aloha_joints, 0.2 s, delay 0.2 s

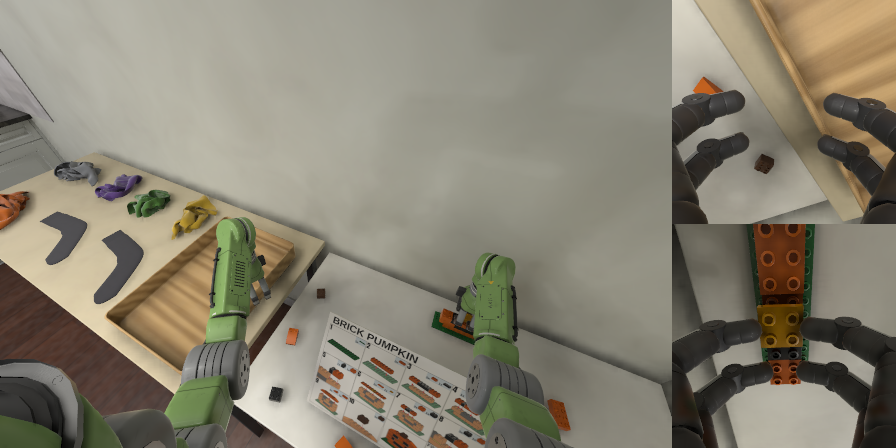R joints 16 27 11 54 144 112 -33, 577 -342 820, 0 0 -100, -94 33 0, 25, tips 18 -22 131, 18 19 131, -18 17 130, -18 -17 130. L joints 15 9 39 58 131 134 -24, 543 319 899, 0 0 -100, 77 64 0, 55, tips 18 35 135, 18 -36 135, -18 -35 135, -18 35 135. Torso joints 773. Base. Camera 117 11 1625, 72 9 -69, 13 -99 0
[0.257, 0.150, 0.675, 1.015, 2.279, 2.333, -0.421, 0.43, 0.018, 0.035, 0.135, 0.018, -0.036, 0.135, -0.018, -0.035, 0.135, -0.018, 0.035, 0.135, 0.284, 0.478, 0.184, 0.938, 2.506, 1.951, -0.580, 0.20, 0.018, -0.022, 0.131, 0.018, 0.019, 0.131, -0.018, 0.017, 0.130, -0.018, -0.017, 0.130, 0.773, 0.000, 0.000, 0.000]

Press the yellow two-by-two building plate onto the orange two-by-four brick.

[0.257, 0.150, 0.675, 1.015, 2.279, 2.333, -0.422, 0.44, 0.018, 0.035, 0.134, 0.018, -0.036, 0.136, -0.018, -0.035, 0.135, -0.018, 0.035, 0.135, 0.268, 0.508, 0.163, 0.895, 2.473, 1.935, -0.563, 0.17, 0.018, -0.021, 0.130, 0.018, 0.017, 0.130, -0.018, 0.016, 0.130, -0.018, -0.016, 0.130, 0.773, 0.000, 0.000, 0.000]
